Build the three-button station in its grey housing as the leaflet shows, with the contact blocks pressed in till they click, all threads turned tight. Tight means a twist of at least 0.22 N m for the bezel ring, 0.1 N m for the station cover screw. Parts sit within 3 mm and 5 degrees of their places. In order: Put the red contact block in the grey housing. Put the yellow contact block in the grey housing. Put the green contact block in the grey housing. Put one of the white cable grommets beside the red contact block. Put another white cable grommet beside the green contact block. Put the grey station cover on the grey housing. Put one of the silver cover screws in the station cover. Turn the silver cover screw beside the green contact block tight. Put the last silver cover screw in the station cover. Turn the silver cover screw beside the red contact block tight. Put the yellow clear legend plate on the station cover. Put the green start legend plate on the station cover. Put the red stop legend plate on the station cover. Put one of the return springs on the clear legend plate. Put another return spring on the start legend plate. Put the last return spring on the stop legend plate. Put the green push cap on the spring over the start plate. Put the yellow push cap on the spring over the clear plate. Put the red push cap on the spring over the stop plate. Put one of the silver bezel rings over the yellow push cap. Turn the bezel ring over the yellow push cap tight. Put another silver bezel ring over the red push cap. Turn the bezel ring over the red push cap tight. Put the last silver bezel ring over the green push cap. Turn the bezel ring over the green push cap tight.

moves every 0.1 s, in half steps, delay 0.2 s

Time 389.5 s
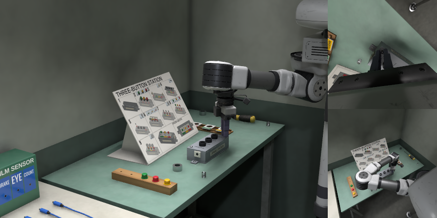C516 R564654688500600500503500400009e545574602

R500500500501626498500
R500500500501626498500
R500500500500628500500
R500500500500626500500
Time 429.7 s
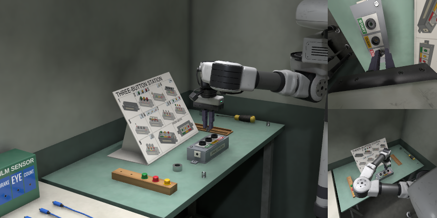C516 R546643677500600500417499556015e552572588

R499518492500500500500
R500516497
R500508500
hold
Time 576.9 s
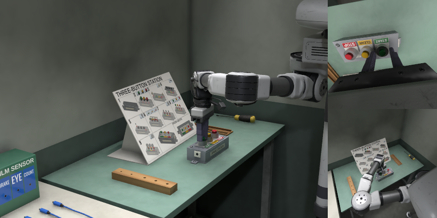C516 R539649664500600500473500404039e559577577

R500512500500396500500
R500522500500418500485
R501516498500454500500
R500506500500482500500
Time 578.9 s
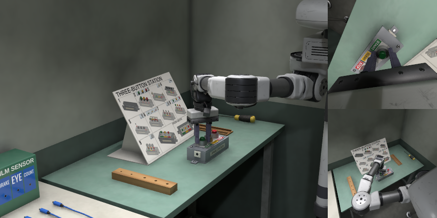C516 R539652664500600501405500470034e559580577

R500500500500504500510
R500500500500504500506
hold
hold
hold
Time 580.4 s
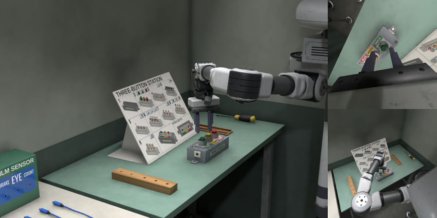C516 R542635663500600500406500466046e563572575

R574464474500460500539
R558490481498470499500
R533500492500482497500
R513502498
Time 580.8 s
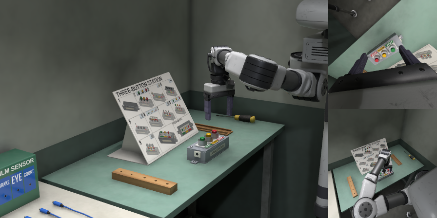C516 R556625658499600500418499443100e571565569

R504502498
R501502498500500500500
hold
R500500500
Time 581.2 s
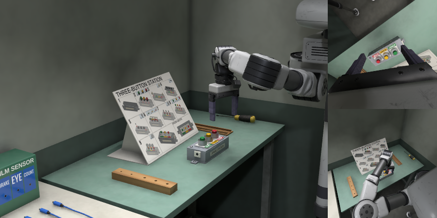C516 R558626658500600500420500440100e572565568

hold
hold
hold
hold
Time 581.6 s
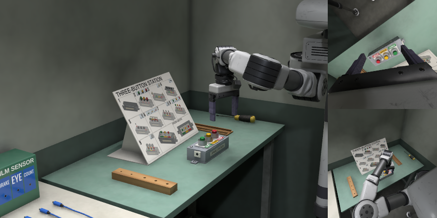C516 R558626658500600500420500440100e572565568

hold
hold
hold
hold
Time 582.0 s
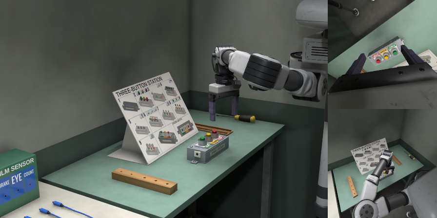C516 R558626658500600500420500440100e572565568

done
